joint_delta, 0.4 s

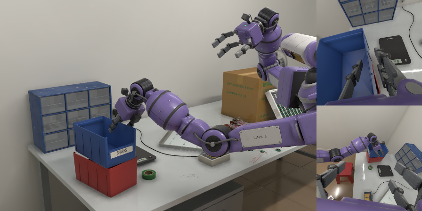R joints 36 93 66 131 -67 90 29, 407 -237 526, 71 42 -57, 53 -85 4, 128. L joints 101 4 2 55 17 -81 167, 842 -144 224, 50 -40 -77, -64 -77 -2, 42. Torso joints 356. Camera 508 1139 687, 12 -96 -27, -99 -12 0

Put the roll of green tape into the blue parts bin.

R491478491511483498490460 L493488529539475464490499
